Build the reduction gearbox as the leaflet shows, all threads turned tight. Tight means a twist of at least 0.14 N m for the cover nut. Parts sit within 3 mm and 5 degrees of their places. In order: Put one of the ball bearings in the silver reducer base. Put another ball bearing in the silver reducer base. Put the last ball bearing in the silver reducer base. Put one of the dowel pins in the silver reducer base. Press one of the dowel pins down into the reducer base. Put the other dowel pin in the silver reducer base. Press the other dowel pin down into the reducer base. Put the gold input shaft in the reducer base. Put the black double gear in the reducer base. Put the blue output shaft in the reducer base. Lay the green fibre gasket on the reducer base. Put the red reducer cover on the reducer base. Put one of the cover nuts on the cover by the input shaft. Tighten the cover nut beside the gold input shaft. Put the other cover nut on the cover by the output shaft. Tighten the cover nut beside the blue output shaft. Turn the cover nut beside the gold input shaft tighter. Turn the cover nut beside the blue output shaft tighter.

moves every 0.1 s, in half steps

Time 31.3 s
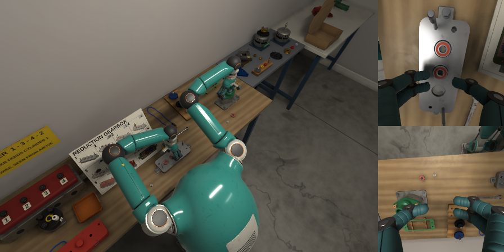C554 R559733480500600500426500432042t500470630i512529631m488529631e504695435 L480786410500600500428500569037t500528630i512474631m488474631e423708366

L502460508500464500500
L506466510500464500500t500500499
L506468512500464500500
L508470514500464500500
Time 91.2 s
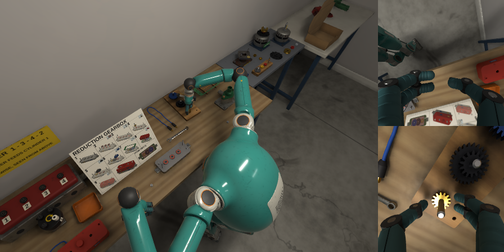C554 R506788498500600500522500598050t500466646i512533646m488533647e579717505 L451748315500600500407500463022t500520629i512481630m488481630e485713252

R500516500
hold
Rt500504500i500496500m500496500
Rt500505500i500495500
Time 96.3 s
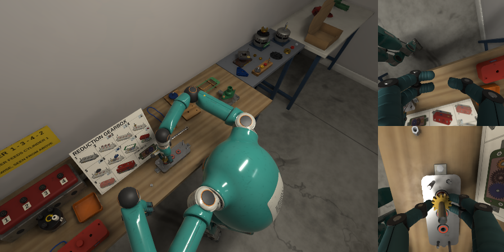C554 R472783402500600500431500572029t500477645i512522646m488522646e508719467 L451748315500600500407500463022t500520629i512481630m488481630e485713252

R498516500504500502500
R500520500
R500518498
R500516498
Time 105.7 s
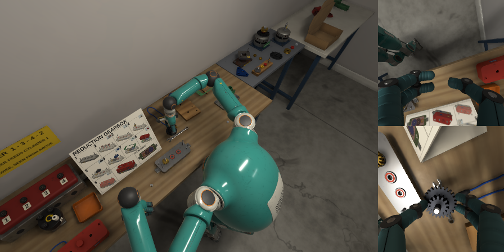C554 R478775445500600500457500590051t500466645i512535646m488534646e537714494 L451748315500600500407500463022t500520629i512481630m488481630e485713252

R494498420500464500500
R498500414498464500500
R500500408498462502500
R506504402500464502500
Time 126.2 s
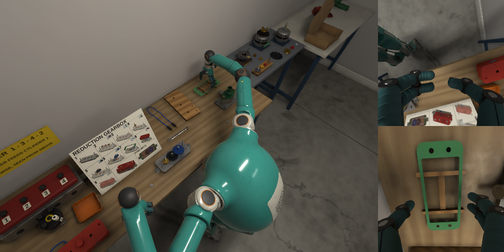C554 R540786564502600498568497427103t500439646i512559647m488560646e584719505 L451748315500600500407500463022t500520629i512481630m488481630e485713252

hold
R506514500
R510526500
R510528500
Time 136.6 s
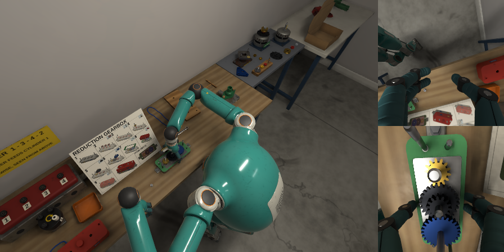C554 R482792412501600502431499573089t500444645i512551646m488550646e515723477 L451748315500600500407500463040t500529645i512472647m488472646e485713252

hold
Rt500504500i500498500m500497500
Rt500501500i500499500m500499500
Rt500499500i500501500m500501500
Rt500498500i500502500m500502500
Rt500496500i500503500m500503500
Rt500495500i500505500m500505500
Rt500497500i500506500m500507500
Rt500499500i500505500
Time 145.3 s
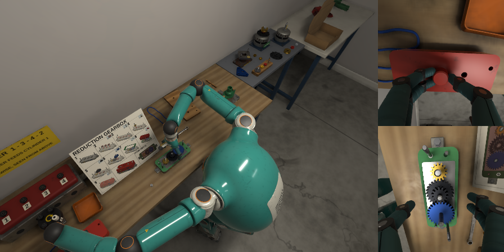C554 R481780412501600502431500573101t500440645i512558646m488559646e516715477 L380783293501600499572500570021t500520645i512482646m488483646e453715279

L500462502t500479490i500518493m500516493
L500454502t500476489i500520492m500518492
L500456502t500475488m500519492
L502470500i500520492
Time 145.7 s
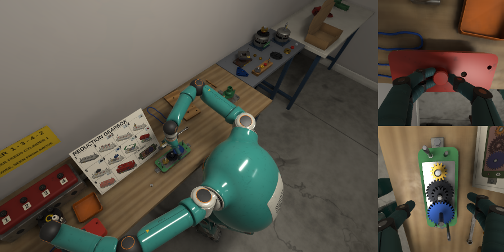C554 R481780412501600502431500573101t500440645i512558646m488559646e516715477 L380775293500600500572500570020t500520645i512482646m488484646e453713279

hold
hold
L500492502
hold
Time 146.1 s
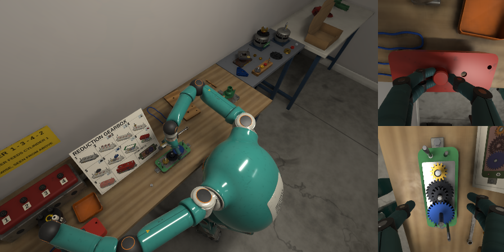C554 R481780412501600502431500573101t500440645i512558646m488559646e516715477 L380774293500600500572500570020t500520645i512482646m488484646e453713279

R502496502 L502488502
R506476506500502500500 L506466506500498500500
R512454514500506500500 L516442514
R533444535500512500500 L537432537502496500500
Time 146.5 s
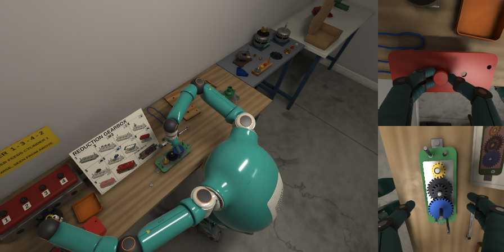C554 R482775413501600502433500574101t500440645i512558646m488559646e518713478 L381769294500600500571500570020t500520645i512482646m488484646e454711278

R551446555500518500500 L557434557500494500500
R563454569500524500500e579466556 L571442571500492500500
R567462575500528500500 L575452575500492500500
R567468575500530498500 L577460575502492498500
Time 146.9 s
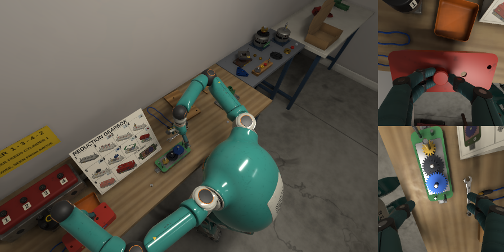C554 R494764427501600501446499584101t500440645i512558646m488559646e534706490 L395758308500600499567501574020t500520645i512482646m488484646e460708272

R567474575500532498500 L578464577502492498500
R567476575500534500500 L578468579500490498500
R570476577500536500500 L580468578500490498500
R567478575500536498500e619490526 L578470577502492500500
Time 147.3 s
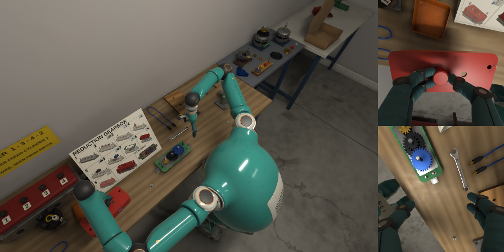C554 R507760441501600500466500594101t500440645i512558646m488559646e557705499 L409753322500600499563501578020t500520645i512482646m488484646e462707271

R567480575500536498500 L575472573502494500500e496484512
R567480575500536500500 L563478561e494482514
R568480577502536500500 L547480547502498498500e492486514
R570484577502534500500 L525490526e494494510
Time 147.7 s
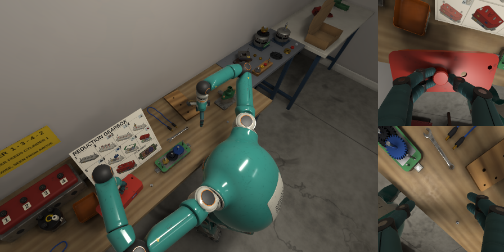C554 R524755459501600500495500600101t500440645i512558646m488559646e584704501 L425748337500600500560500580020t500520645i512482646m488484646e461704273

R570482577500532500500
R570482577500530500500
R570482577502528500500
R568484577502524500500
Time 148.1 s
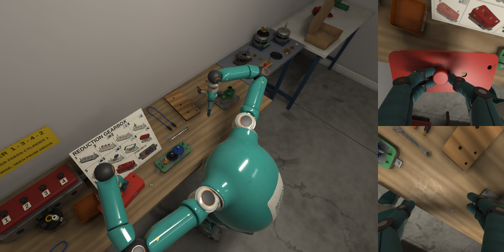C554 R539751475500600500518500598101t500440645i512558646m488559646e609707495 L426748338500600500560500580020t500520645i512482646m488484646e460704274

R563486573500520500500
R553488559500514500500
R541492543502508498500e534512481
R522496524502504498500
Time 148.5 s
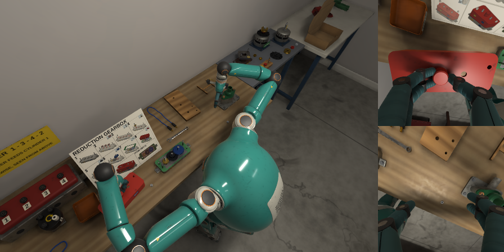C554 R549748487500600499529501596101t500440645i512558646m488559646e622710488 L426748338500600500560500580020t500520645i512482646m488484646e460704274

Li500521491
hold
R500500500 L502492500
hold
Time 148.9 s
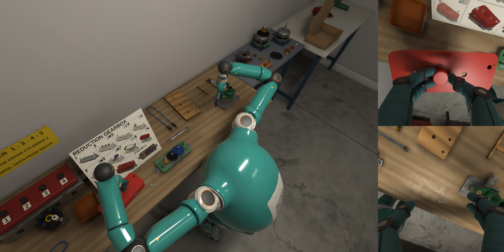C554 R551748489501600500530500595101t500440645i512558646m488559646e623710488 L425748338500600500560500580020t500520645i512482646m488484646e460704274

hold
hold
L502492502
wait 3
B498498495
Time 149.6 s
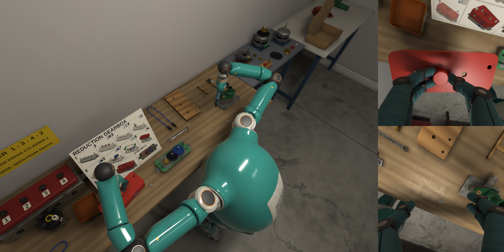C554 R551748489501600500530500595101t500440645i512558646m488559646e623710488 L426748338500600500560500580020t500520645i512482646m488484646e460704274

B493492482
B486485465
B479479449
B474474439
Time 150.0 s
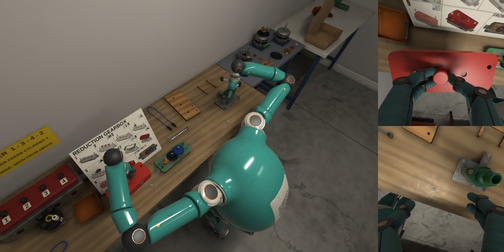C554 R569748492501600500538500592101t500440645i512558646m488559646e641710485 L431748353501600500567500575020t500520645i512482646m488484646e460704286

B472473435
B475475440
B480480451
B486486466
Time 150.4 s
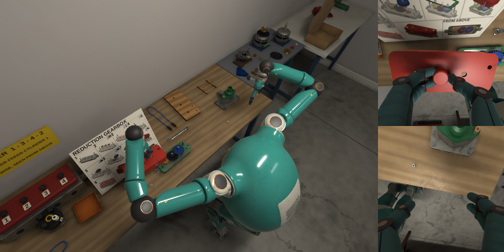C554 R610748492500600500555500583101t500440645i512558646m488559646e676710473 L448748382500600500580500561020t500520645i512482646m488484646e462704309

B494494484
hold
hold
hold
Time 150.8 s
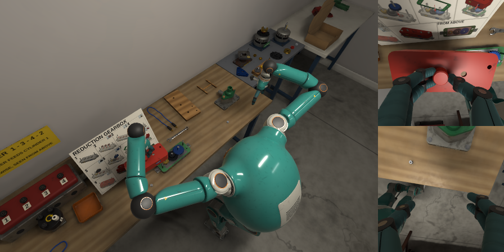C554 R612748492501600500556500583101t500440645i512558646m488559646e681710470 L448748384501600500580500559020t500520645i512482646m488484646e463704313

hold
hold
hold
hold
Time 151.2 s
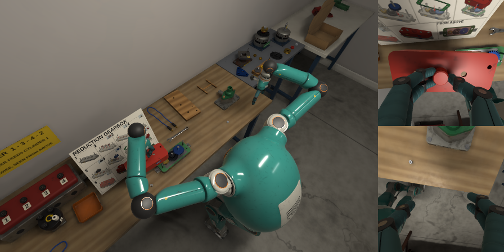C554 R612748492501600500556500583101t500440645i512558646m488559646e681710470 L449748384500600500580500559020t500520645i512482646m488484646e463704313

hold
hold
L524494512
L548494523500498500500
L573496537502496500500
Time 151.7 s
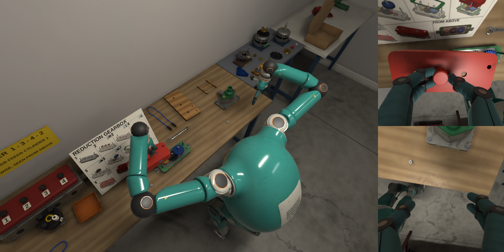C554 R612748492501600500556500583101t500440645i512558646m488559646e681710470 L452748386500600500580500560020t500520645i512482646m488484646e462704314

L585496542502492498500
L593500544502492498500
L593502544502492498500
L591508546504492498500e495478550
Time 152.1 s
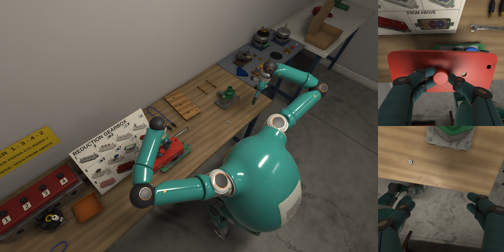C554 R612748492501600500556500583101t500440645i512558646m488559646e681710470 L472749396501600501577499564020t500520645i512482646m488484646e461701322

L585514542504492498500e497478554
L565526531502494498500e495490544
L538532517e495500530
L516532508e496504514
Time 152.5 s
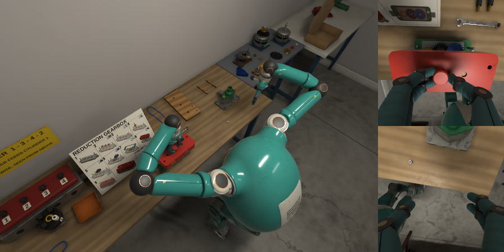C554 R613748492501600500556500583101t500440645i512558646m488559646e681710470 L486756403501600502574498567020t500520645i512482646m488484646e459699332

L504524502e498506504
L500512500t500476489i500522490e498506498
Le500500498
hold
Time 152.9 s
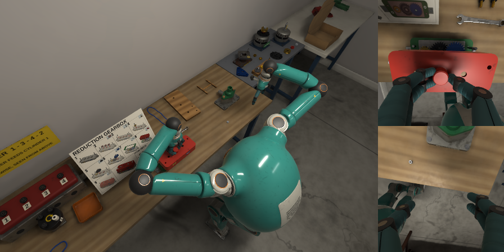C554 R612748492501600500556500583101t500440645i512558646m488559646e681710470 L487760404502600502574497567020t500520645i512482646m488484646e459700333

hold
hold
hold
L500494498
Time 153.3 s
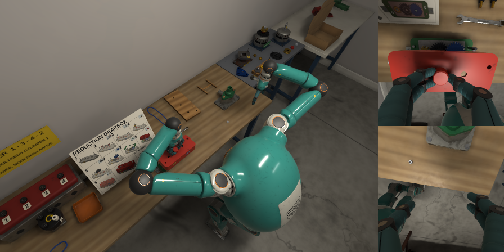C554 R612748492501600500556500583101t500440645i512558646m488559646e681710470 L486760404502600502574497567020t500520645i512482646m488484646e459699333

hold
hold
hold
L488494512502498500500
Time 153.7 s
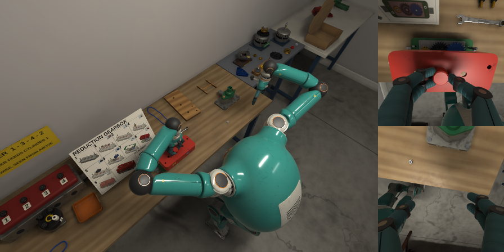C554 R612748492501600500556500583101t500440645i512558646m488559646e681710470 L486760403502600502574497567020t500520645i512482646m488484646e459699332

L476496522
L473498527
L476498522502500500500
L484500516
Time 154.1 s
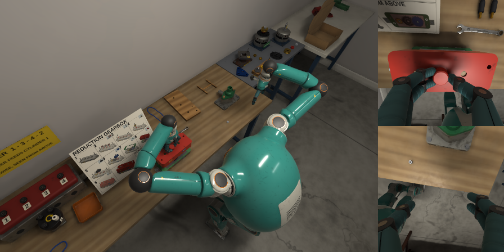C554 R612748492501600500556500583101t500440645i512558646m488559646e681710470 L481761409502600504573496568020t500520645i512482646m488484646e458700335

L494502508
L500504502
L500504500
hold
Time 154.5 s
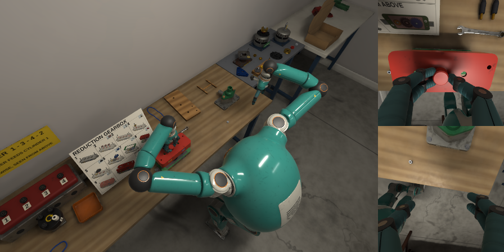C554 R612748492501600500556500583101t500440645i512558646m488559646e681710470 L480763409502600504573496568020t500520645i512482646m488484646e458701336

hold
hold
L502500498
L502506498502500502500
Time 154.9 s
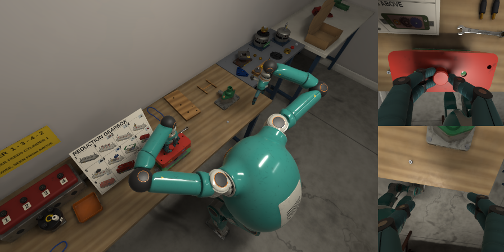C554 R612748492501600500556500583101t500440645i512558646m488559646e681710470 L480764409501600504573496568020t500520645i512482646m488484646e458702336

L502508500
L502508500
L502512500
L502516500
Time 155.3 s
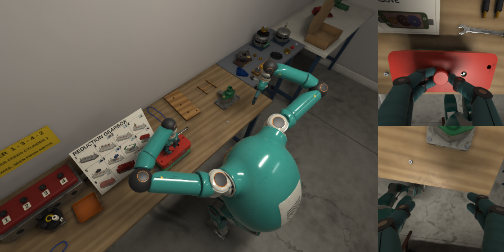C554 R612748492501600500556500583101t500440645i512558646m488559646e681710470 L480768409501600504573497568020t500520645i512482646m488484646e457703336

L502518500e500502504
L500518500e500502502
L500514500e500502502
L500510498e500504502
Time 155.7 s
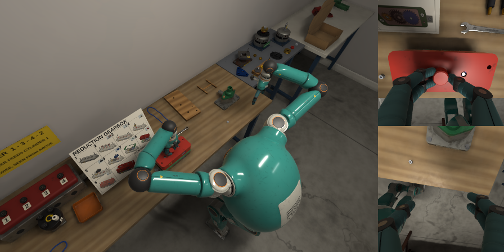C554 R612748492501600500556500583101t500440645i512558646m488559646e681710470 L480773409501600504573497568020t500520645i512482646m488484646e457704337

L502510498e500504504
L502510500e498506502
L500508500e500502502
L500508500
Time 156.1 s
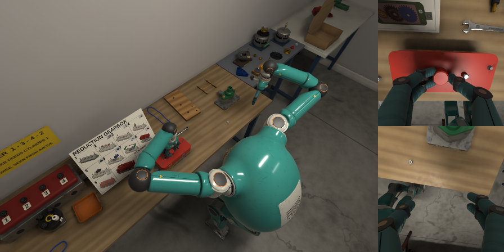C554 R612748492501600500556500583101t500440645i512558646m488559646e681710470 L480776409501600504573497568020t500520645i512482646m488484646e456705337

L502508500
L502508500
hold
hold
hold
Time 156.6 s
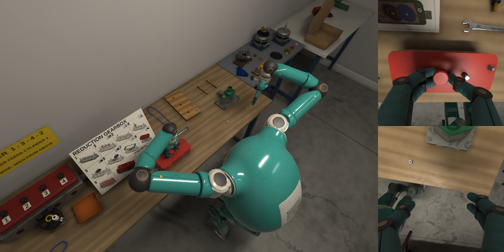C554 R613748492501600500556500583101t500440645i512558646m488559646e681710470 L480777409500600505573496568020t500520645i512482646m488484646e456705337

L500508500t500488496i500512496m500509497
L500504500t500499500i500501500m500501500
L500500500t500502500i500499500m500499500
L500498500t500503500i500498500m500498500
L500490500t500503500i500497500m500497500
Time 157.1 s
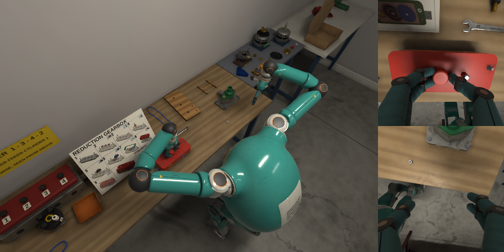C554 R613748492501600500556500583101t500440645i512558646m488559646e681710470 L480777409501600505573496568026t500523645i512480647m488481646e456705337

L502480498t500496499i500503499m500502499
L502470498t500488497i500509498m500509498
L498464496498494500500t500481493i500515495m500515495
L484464476498476500500t500478490i500518493m500518493
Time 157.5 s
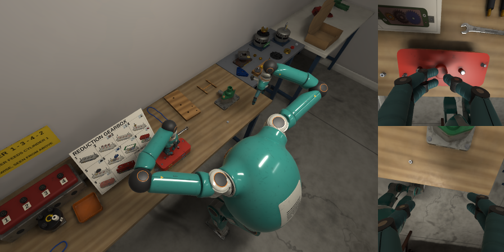C554 R613748492501600500556500583101t500440645i512558646m488559646e681710470 L480770409500600504571497570002t500509641i512490643m488491643e457704336

L471468455498456500500t500481491i500516494m500516494
L463480441498438500500t500511506i500491504m500490504
L461492437496428500500m500488506
L461502439496422500500
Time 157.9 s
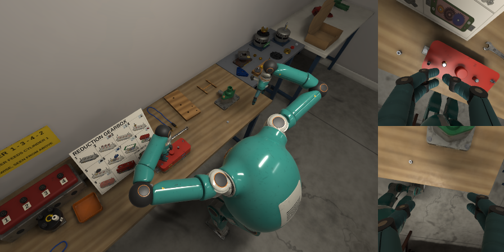C554 R613748492501600500556500583101t500440645i512558646m488559646e681710470 L472766396499600503531498595010t500513644i512487645m488487646e459704323

L463506445496422500500m500495502
L465508449496422500500
L467510451496422500500
L467512451496422500500
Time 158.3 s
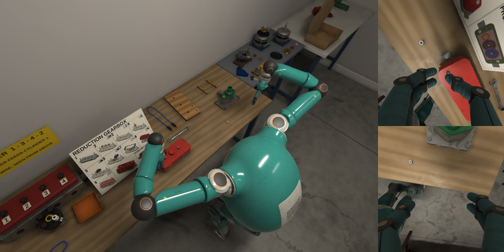C554 R613748492501600500556500583101t500440645i512558646m488559646e681710470 L465768385499600500474500596015t500516645i512484646m488484647e462707312

L467512451498420498500
L467516449498422498500
L465520447498422498500
L465530447498422498500
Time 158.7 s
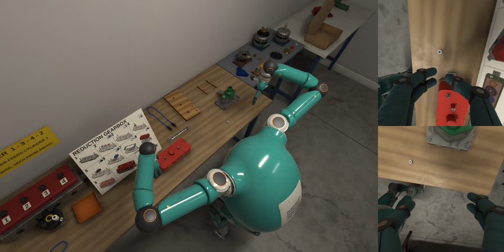C554 R613748492501600500556500583101t500440645i512558646m488559646e681710470 L458771375501600499430502571016t500516645i512484646m488484647e467709302

L465542449498424498500
L473554461498438498500
L486558476500456498500
L494550490500476500500
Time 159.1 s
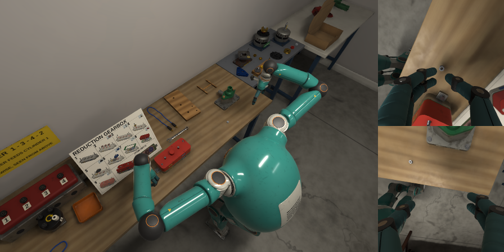C554 R613748492501600500556500583101t500440645i512558646m488559646e681710470 L453784366504600499405504530016t500516645i512484646m488484647e470711296

L498536498500490500500
L500518502
hold
hold
L502500500
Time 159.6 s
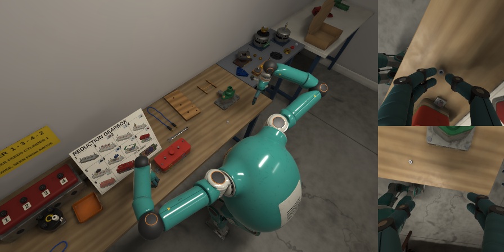C554 R613748492501600500556500583101t500440645i512558646m488559646e681710470 L452787366504600499404504528016t500516645i512484646m488484647e470711297

L500500500500498500500
L500504500500486500500
L500506500500472500500
L500506500500466500500
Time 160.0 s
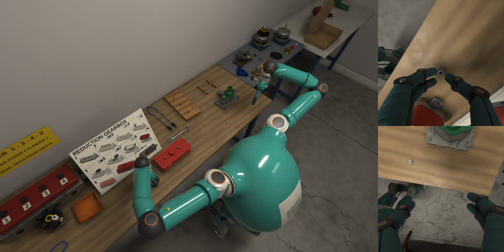C554 R613748492501600500556500583101t500440645i512558646m488559646e681710470 L452788366504600500402504518016t500516645i512484646m488484647e470711297

L500506500500464500500
L500506502500464500500
L500508502500464500500
L500508502500464500500
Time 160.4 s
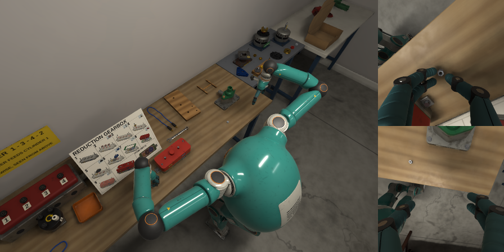C554 R613748492501600500556500583101t500440645i512558646m488559646e681710470 L452789366504600501401504488016t500516645i512484646m488484647e470711297

L500506500500464498500
L500508500500468498500
L500512500500474500500
L500518500500486500500
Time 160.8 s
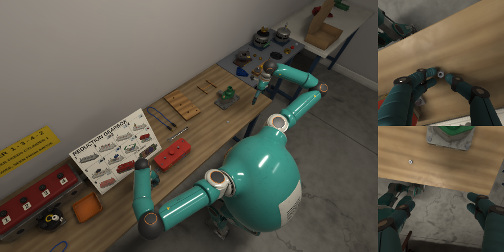C554 R613748492501600500556500583101t500440645i512558646m488559646e681710470 L452792367504600502406505467016t500516645i512484646m488484647e470711297

L500520500
L500514500
L500506500
L500504500500500500500t500497501i500503501m500505500
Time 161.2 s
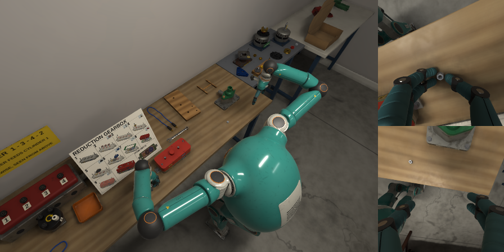C554 R613748492501600500556500583101t500440645i512558646m488559646e681710470 L452794367504600502406505466015t500516645i512484646m488484647e469711298

Li500504501
Lt500496501i500505500m500506500
Lt500495500i500506500m500506500
Lt500495500i500506500m500506500
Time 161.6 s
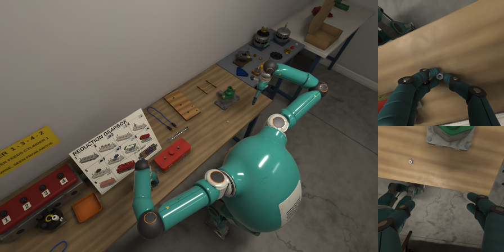C554 R613748492501600500556500583101t500440645i512558646m488559646e681710470 L452794367504600502406504466005t500512646i512489647m488491647e469711298

Lt500495500i500506500m500506500
Lt500497499i500502499m500502499
Lt500496498i500502498
L504506500m500501498
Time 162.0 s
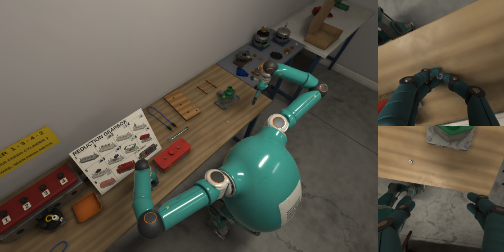C554 R613748492501600500556500583101t500440645i512558646m488559646e681710470 L452794367504600502406504466003t500512646i512490647m488492647e469711298

hold
Lt500497499
hold
hold
